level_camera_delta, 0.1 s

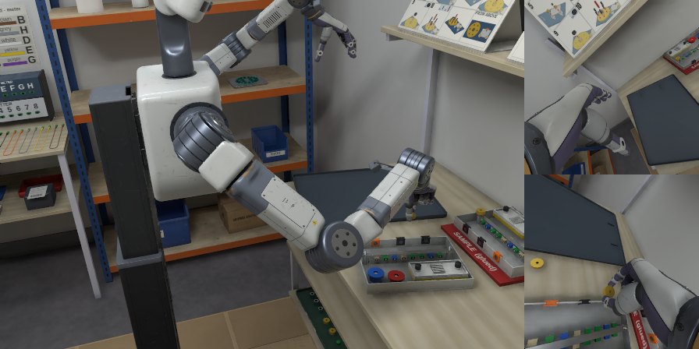R 370 710 1155, 0 100 0, 44 0 90, 9, tips 15 30 124, 16 63 125, 7 45 63, -10 42 56, -22 42 51. L 209 350 1526, 0 100 0, -97 0 -23, 96, tips 15 12 123, 21 -106 124, 4 -106 125, -13 -107 122, -28 -104 102. Base. Camera 814, -3 44 90, 100 6 0

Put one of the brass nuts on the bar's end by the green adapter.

R550502453500504499491t501510497i501491497m500500501r500500500l500500500 L500500500 B500500500
